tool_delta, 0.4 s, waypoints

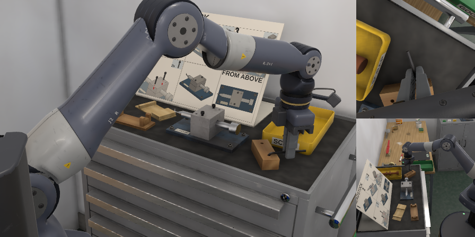R 268 493 899, 2 100 2, 20 1 -98, 6. Base. Camera 526, 1 42 91, 100 -2 0

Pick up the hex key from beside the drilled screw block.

R500500497500500500495
